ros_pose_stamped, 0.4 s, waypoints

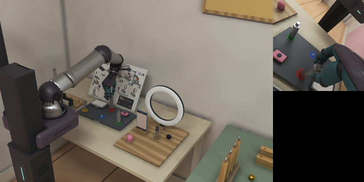R 569 55 870, 0 0 -100, -99 -15 0, 24, tips 15 26 125, 24 65 125, 6 66 125, -10 41 57, -22 41 52. Base. Camera -679 -1016 1781, 72 50 -47, 58 -81 2
pose: {position: {x: 0.5692, y: 0.0549, z: 0.8698}, orientation: {x: 0.758, y: -0.652, z: 0.000, w: 0.000}}
gripper: {position: 0.0245}
thumb: {thumb_x: 0.0152, thumb_y: 0.0261, thumb_z: 0.1247}
index: {index_x: 0.0237, index_y: 0.0650, index_z: 0.1250}
middle: {middle_x: 0.0057, middle_y: 0.0662, middle_z: 0.1251}
ring: {ring_x: -0.0098, ring_y: 0.0410, ring_z: 0.0568}
little: {little_x: -0.0217, little_y: 0.0412, little_z: 0.0515}
base: {forward: 0.0000, left: 0.0000, turn_left: 0.000}

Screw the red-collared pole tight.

pose: {position: {x: 0.5695, y: 0.0540, z: 0.8696}, orientation: {x: 0.823, y: -0.569, z: 0.000, w: 0.001}}
gripper: {position: 0.0261}
thumb: {thumb_x: 0.0152, thumb_y: 0.0258, thumb_z: 0.1247}
index: {index_x: 0.0237, index_y: 0.0674, index_z: 0.1250}
middle: {middle_x: 0.0057, middle_y: 0.0666, middle_z: 0.1251}
ring: {ring_x: -0.0097, ring_y: 0.0399, ring_z: 0.0640}
little: {little_x: -0.0209, little_y: 0.0382, little_z: 0.0567}
base: {forward: -0.0004, left: -0.0001, turn_left: 0.000}
